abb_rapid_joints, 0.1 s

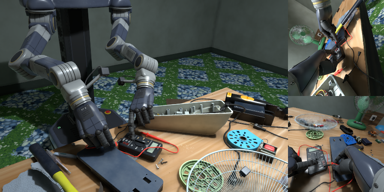R joints 25 72 -56 41 58 -51 29, 763 -226 43, 15 40 -90, 97 -26 5, 0, tips 15 41 124, 16 57 125, 6 44 72, -10 40 63, -21 39 57. L joints -30 74 49 24 -18 -45 -63, 745 -95 24, 40 3 -91, -51 83 -20, 0, tips 32 -78 94, 29 -110 121, 5 -40 64, -10 -38 59, -22 -38 55. Torso joints 332. Camera 1228 -463 468, -71 53 -46, 58 81 4
T_ROB_R: MoveAbsJ [25.5,72.4,-56.1,40.7,58.0,-51.1,28.8], vmax, fine, tool0;
T_ROB_R: g_MoveTo 0.0;
T_ROB_R: Set_thumb [15.0,40.7,124.4];
T_ROB_R: Set_index [16.0,56.7,125.4];
T_ROB_R: Set_middle [6.4,44.0,71.8];
T_ROB_R: Set_ring [-10.0,40.5,63.3];
T_ROB_R: Set_little [-20.9,38.9,57.0];
T_ROB_L: MoveAbsJ [-30.4,74.3,48.6,24.1,-18.4,-44.6,-62.7], vmax, fine, tool0;
T_ROB_L: g_MoveTo 0.0;
T_ROB_L: Set_thumb [32.2,-78.1,94.0];
T_ROB_L: Set_index [28.9,-109.7,121.4];
T_ROB_L: Set_middle [5.0,-40.3,63.8];
T_ROB_L: Set_ring [-9.7,-37.8,59.1];
T_ROB_L: Set_little [-22.0,-37.6,54.5];
Set_torso [332.1];

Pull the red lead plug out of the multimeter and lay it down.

T_ROB_R: MoveAbsJ [25.1,72.9,-55.8,39.9,58.4,-51.5,28.4], vmax, fine, tool0;
T_ROB_R: Set_thumb [16.2,54.8,119.1];
T_ROB_R: Set_index [18.2,43.5,120.7];
T_ROB_R: Set_middle [6.4,44.0,69.4];
T_ROB_R: Set_ring [-10.0,40.6,60.9];
T_ROB_R: Set_little [-20.1,39.9,54.4];
T_ROB_L: MoveAbsJ [-29.2,74.9,47.0,19.8,-21.8,-44.8,-60.3], vmax, fine, tool0;
T_ROB_L: Set_thumb [32.8,-78.2,94.8];
T_ROB_L: Set_index [31.6,-84.7,126.4];
T_ROB_L: Set_middle [5.0,-39.9,64.5];
T_ROB_L: Set_ring [-9.4,-37.7,59.4];
T_ROB_L: Set_little [-21.6,-36.9,54.9];
Set_torso [331.2];
